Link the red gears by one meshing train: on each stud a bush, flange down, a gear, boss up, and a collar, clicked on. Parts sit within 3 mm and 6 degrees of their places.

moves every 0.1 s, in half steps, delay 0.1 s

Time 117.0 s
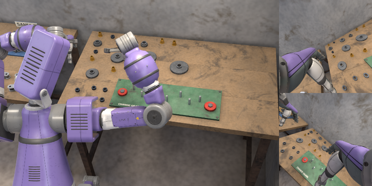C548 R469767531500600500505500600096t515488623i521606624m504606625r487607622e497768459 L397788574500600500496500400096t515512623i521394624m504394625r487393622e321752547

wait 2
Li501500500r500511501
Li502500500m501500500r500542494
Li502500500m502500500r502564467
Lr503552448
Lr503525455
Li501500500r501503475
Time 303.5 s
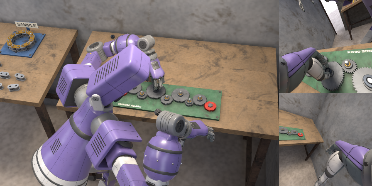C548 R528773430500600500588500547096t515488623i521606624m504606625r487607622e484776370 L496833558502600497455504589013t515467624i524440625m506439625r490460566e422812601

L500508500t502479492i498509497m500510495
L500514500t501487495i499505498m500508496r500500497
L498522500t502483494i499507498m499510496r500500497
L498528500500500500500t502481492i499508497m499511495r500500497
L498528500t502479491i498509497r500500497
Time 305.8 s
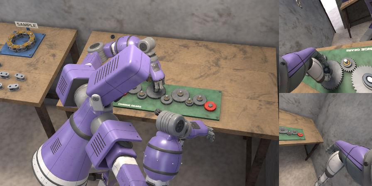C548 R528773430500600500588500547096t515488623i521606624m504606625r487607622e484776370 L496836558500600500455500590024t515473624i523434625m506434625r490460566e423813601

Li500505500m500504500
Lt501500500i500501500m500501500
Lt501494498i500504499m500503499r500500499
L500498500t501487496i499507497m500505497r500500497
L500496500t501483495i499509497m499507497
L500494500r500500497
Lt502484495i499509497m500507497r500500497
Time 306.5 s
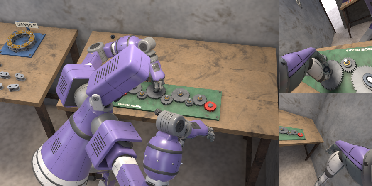C548 R528773430500600500588500547096t515488623i521606624m504606625r487607622e484776370 L496836558500600500455500590017t515469624i524437625m506437625r490460564e423813601

hold
Li498510497r500500497
Lr500500497
L500500500
Lr500499497
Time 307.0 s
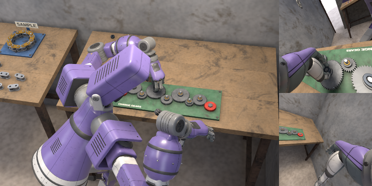C548 R528773430500600500588500547096t515488623i521606624m504606625r487607622e484776370 L496836558500600500455500590017t515468624i524437625m507437625r490460559e423813601

hold
hold
L500500500m499507498r499499499
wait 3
Lt503485495i499509497r500499500
L500496500t501493498i499504499m500503499
L500494500t500501500i499500500m500499500r500501500
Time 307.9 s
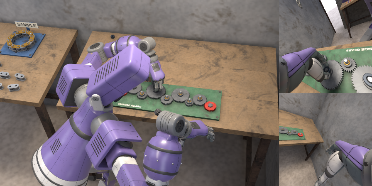C548 R528773430500600500588500547096t515488623i521606624m504606625r487607622e484776370 L496836558500600500455500590017t515469624i524437625m506437625r489457556e423813601

Li500499500r500501500
L500494500t500501500i500498500m500498500
L498484500t500502500i500498500m500498500
L496472501t500503500i500497500m500497500
L480466504500502500500t500509500i500492500m500491500r500501504
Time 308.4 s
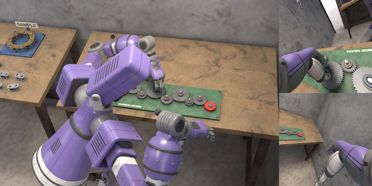C548 R528773430500600500588500547096t515488623i521606624m504606625r487607622e484776370 L496833558500600500455500589022t514471624i523434626m506435625r489458556e423812601

L460468506500504500500t500510500i500491500m500491500r500501505
L427478512500508500500r501501505
L401492515500512502500t501504500r501501506
L387500518500512502500
L385506518498512502500r500500504
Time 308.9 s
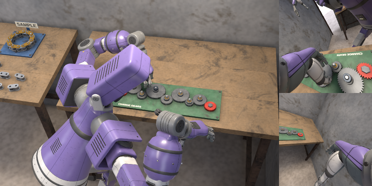C548 R528773430500600500588500547096t515488623i521606624m504606625r487607622e484776370 L480827560501600500461500592041t515481624i523424626m506425625r490460563e411808603

L386508520498514500500
L385508518500514500500
L383506518500514502500e370384448
L387508518500512502500e387390432
L388516520498512500500
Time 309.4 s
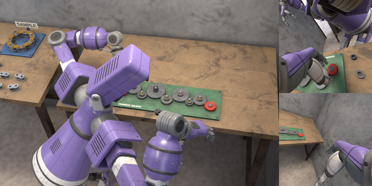C548 R528773430500600500588500547096t515488623i521606624m504606625r487607622e484776370 L450829565500600500472500596042t515482624i523424626m506425625r490460566e377788596

L394526518500512500500
L419538514500510502500
L447546508500506502500
L476538505500504502500
L492522502
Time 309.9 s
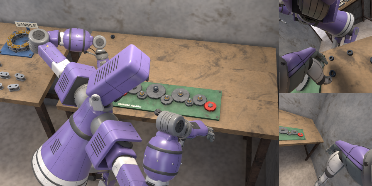C548 R528773430500600500588500547096t515488623i521606624m504606625r487607622e484776370 L430838567501600500479500598042t515482624i523424626m506425625r490460566e359771580

hold
L500502500
hold
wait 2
L498518500t500495500i500506500m500505500
L498536502500498500500t500489500i500512500m500511500
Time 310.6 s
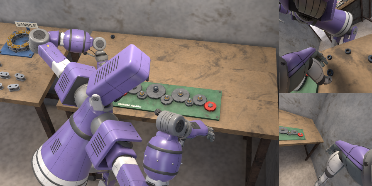C548 R528773430500600500588500547096t515488623i521606624m504606625r487607622e484776370 L429840568500600500480500598042t515482624i523424626m506425625r490460566e360771580

L500534502t500489500i500513500m500512500
L500520502500500500500t500490500m500511500
L500508500500502500500t500492500i500507499m500505500
Lt500500499i500503499m500501499
Lt501494498i499505498m500503498r500500498
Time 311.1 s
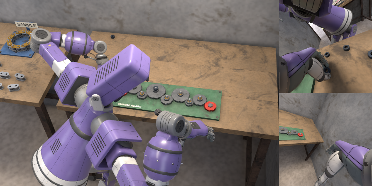C548 R528773430500600500588500547096t515488623i521606624m504606625r487607622e484776370 L429845568500600500480500598018t515471625i524438626m506438626r490460566e361772582

Lt501487495i499508497m500506497r500500497
L500496500t501489497i499505498m500504498
L500488500t501489497i499506498m500504498r500500497
L500474500r500500497
L502462500m500505499
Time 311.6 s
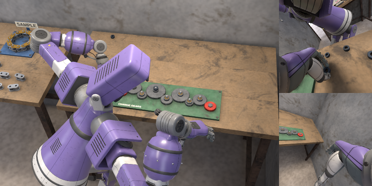C548 R528773430500600500588500547096t515488623i521606624m504606625r487607622e484776370 L429844568500600500480500598017t515470624i524438625m506438624r490460562e361772581

L510448498500498500500r500500497
L524440495500496500500
L555446487500492500500
L584458482500488500500t501488497i499507499m500505498r500499498
L602476478498484500500t501486496i499508498m500506497
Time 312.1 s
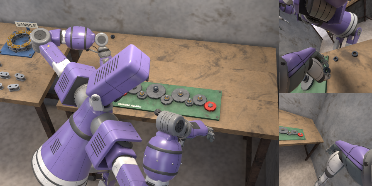C548 R528773430500600500588500547096t515488623i521606624m504606625r487607622e484776370 L437831566500600501476499597017t515470624i524438625m506438625r490459559e361772582

L608490479498484500500t502484496i498509498m500507497r500499498
L610498477500482498500i498509497r500499499
L608500477500482498500
L610500477500482498500t501485495r500499499e631606536
L612500476500482500500e632584521
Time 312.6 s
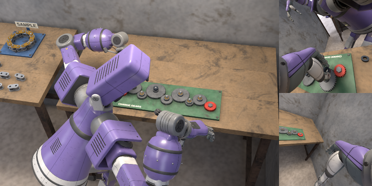C548 R528773430500600500588500547096t515488623i521606624m504606625r487607622e484776370 L464829561500600500462500593016t516470624i524439626m506439625r490458556e386796600

L610500477502484500500
L608500477500484500500
L606500478500484498500
L610500477502482498500
L610500479502482498500
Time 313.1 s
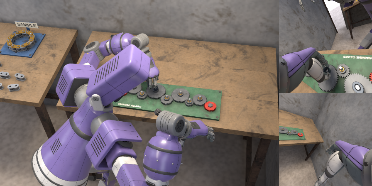C548 R528773430500600500588500547096t515488623i521606624m504606625r487607622e484776370 L492829556499600499449500586016t516470624i524439626m506439625r490457556e418812602

L610500479502484498500
L608502479500484498500
L604504480502484500500
L592508482502484500500
L571510486502488498500e548490476
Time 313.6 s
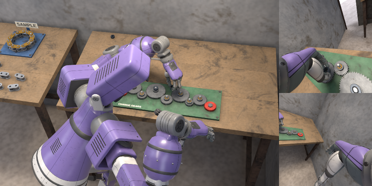C548 R528773430500600500588500547096t515488623i521606624m504606625r487607622e484776370 L519829550499600500437500578016t516470624i524439626m506439625r490457556e444814595

L542512494
L516510499
Lt501487497i498507498m500505498
Lt501490497i499506498m500504498
hold
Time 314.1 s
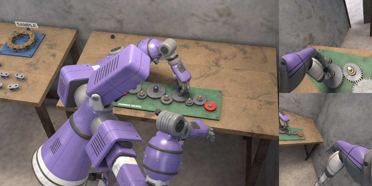C548 R528773430500600500588500547096t515488623i521606624m504606625r487607622e485776370 L527831549500600500434500575016t516470624i524439626m506439625r490457556e450813591

hold
hold
L500502500
L500504498
L500508498
L500510500
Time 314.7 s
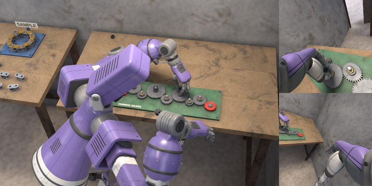C548 R528773430500600500588500547096t515488623i521606624m504606625r487607622e485776370 L527831549500600500434500575017t516470624i524439626m506439625r490457556e450813591

L498512500
L498512500
L500514500
L500514500t501489497i498507498
L500512500
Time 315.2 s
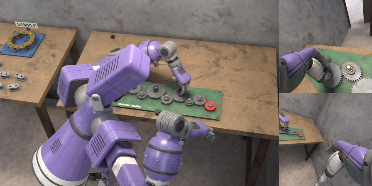C548 R528773430500600500588500547096t515488623i521606624m504606625r487607622e484776370 L527834549500600500434500575017t516470624i524439626m506438625r490457556e449814591

hold
hold
hold
Lt501494499i499504499m500503500
Lt500499500i500501500m500501500
L499496504498500498500t500501500i500499500m500499500
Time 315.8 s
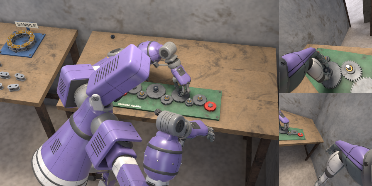C548 R528773430500600500588500547096t515488623i521606624m504606625r487607622e485776370 L527835548500600500434500575017t516470624i524438626m506438625r490457556e449815591

L497492507493500495500t500501500i500499500m500498500
L497490505t500502500i500498500
L498488500i500499499m500498499
Lt500501500i499500499
hold
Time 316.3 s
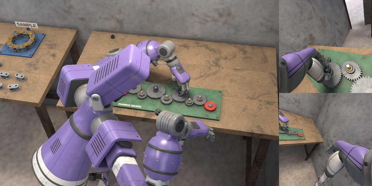C548 R528773430500600500588500547096t515488623i521606624m504606625r487607622e484776370 L527834549502600497434504575023t515473624i524435626m506435625r490457556e448815592

L500500500i500497500m500499500r500501504
Lt500501500r500501505
Lt500498500i500503500m500501501r500502510
Lt500496501i500505500m500504501
L500502500t500496500i500505500
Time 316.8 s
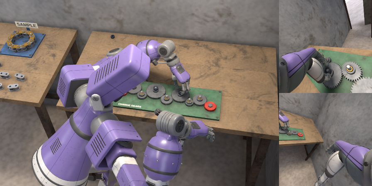C548 R528773430500600500588500547096t515488623i521606624m504606625r487607622e485776370 L527833549502600497434504575024t515473624i524433625m506434625r490459561e448815592

Lt500496500i500505500m500505500
Lt500499500i500501500m500501500
Lt501489497i499505498m500506497r500500499
L500502500t502476491i498511495m499512494r500500497
L500508500t502474489i498513495m499514493
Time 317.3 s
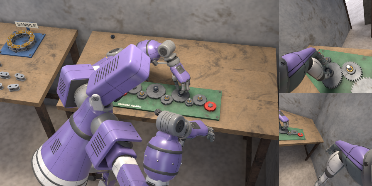C548 R528773430500600500588500547096t515488623i521606624m504606625r487607622e485776370 L527833549502600497434504575010t516464623i523441625m506438625r490460566e448815592

L500514502t503475488i498512495m499515493r500500497
L498524502t503474487i498513495r500500497
L498532502t503476488i498512495
L500534500t503478490i498511496m500513494r500500497
L498532500t502480491i498510496m500512494r500500497
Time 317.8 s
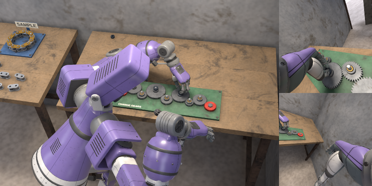C548 R528772430500600500588500547096t515488623i521606624m504606625r487607622e485776370 L527834549504600497434505575006t516461622i524441624m506439625r490459561e448816592

Lt502482492i498509497
L498532500501500504500t502484493i498508497m499511495r500499497
L498528500m499510495
L498514502t501490497i499504499m500506497r500500501
L500500502t500502500i500497500m501499499r500501506
L500496502t500511502i500493501m501495500r500501508
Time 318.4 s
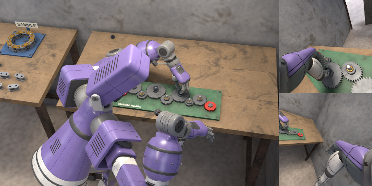C548 R528773430500600500588500547096t515488623i521606624m504606625r487607622e485776370 L527834549503600497434505575006t515461622i523441624m506439625r490459558e448816592

Lt500513502i500492501m500494500
L500500498504500501500m500495501r500500504
L500504498507500505500t500504501
L500510498
L500514500
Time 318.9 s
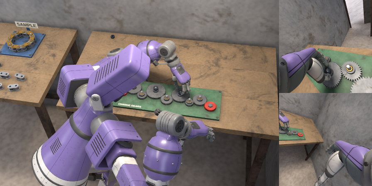C548 R528773430500600500588500547096t515488623i521606624m504606625r487607622e484776370 L527834549500600500434500575026t515474624i523433625m506433625r490460566e449815592

L500512502
hold
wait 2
Lt500494500i500504500m500505500
hold
L500500500500502500500t500494500i500499500m500505500
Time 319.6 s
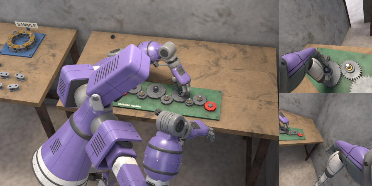C548 R528773430500600500588500547096t515488623i521606624m504606625r487607622e484776370 L527836549500600500434500575024t515472625i523433625m506433625r490460566e449816591

Lt500498499i500501499m500501499
L500500500500500500500t500492497i499504499m500503498r500500498
L500498500500498500500t501488496i499507498m500506497r500500497
L500496500t501491497i499505499m500505498
L500494500t501490497i500506499m500506498r500500497
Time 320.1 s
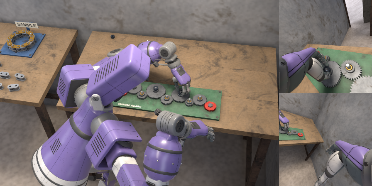C548 R528773430500600500588500547096t515488623i521606624m504606625r487607622e484776370 L527836549500600500434500575018t515468624i523434625m506436625r490460565e449816591

Lt501488497r500500497
Lt501487496i499507498m499507497
Lt501485495i499508498m499508497r500500497
hold
L500500500t502484495i499509498m500508497r500499497
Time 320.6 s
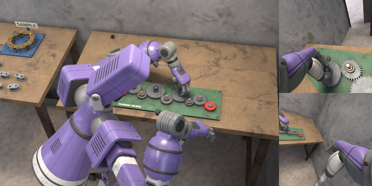C548 R528773430500600500588500547096t515488623i521606624m504606625r487607622e484776370 L527835549500600500434500575016t515467624i524435625m506437625r490460560e449816591

hold
hold
Li498509497r500499498
L500500500
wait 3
Lt502485495i499508498m500507498r499499500
L500498500t501493498i499504499m500503499r500499500
L498496500t500501500i500499500m500500499r500501500
Lm500499500r501501500
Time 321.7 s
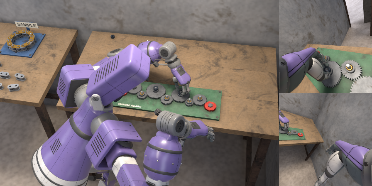C548 R528773430500600500588500547096t515488623i521606624m504606625r487607622e484776370 L527836549500600500434500575017t515468624i524435625m506437625r490457556e449816591

L500494500t500501500i500499500m500499500
L500482500t500502500i500498500m500498500
L498470502t500503500i500497500m500497500
L489464514500496500500t500510500i500491500m500491500r500501504
L475466531500492500500t500511500m500491500r499501505
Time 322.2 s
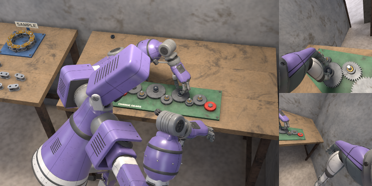C548 R528773430500600500588500547096t515488623i521606624m504606625r487607622e485776370 L527831550500600500434500575024t515471624i524431626m506433625r491458556e450814591

L456476559502486500500i500495500r499500507
L444488578502482500500r500501506
L436496590502478500500r500501505
L434500592502478500500
L434502590502480500500
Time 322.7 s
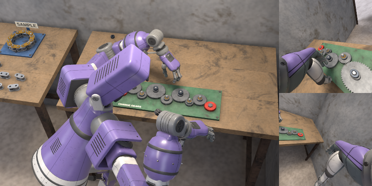C548 R528773430500600500588500547096t515488623i521606624m504606625r487607622e485776370 L514827567501600501423500564041t515481624i524425626m506425625r490460565e435812599

L434504592502480500500e400482521
L436504592502478500500
L434504592502478500500
L434504590502478500500
L436502590504480499500
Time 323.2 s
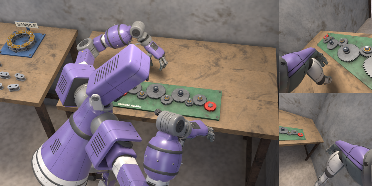C548 R528773430500600500588500547096t515488623i521606624m504606625r487607622e485776370 L497828590502600503413500549042t515481624i524425626m506425625r490460566e410808603

L436502592504480499500
L434502592502478500500
L436502590502478500500
L434502592502478500500
L434504592504478499500
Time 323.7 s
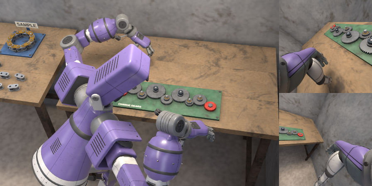C548 R528773430500600500588500547096t515488623i521606624m504606625r487607622e485776370 L480828614502600506405500531042t515481624i524425626m506425625r490460566e390799601

L436504592504478499500
L434502592502478500500
L434502592502480500500
L436504590504480501500
L434504592504478501500
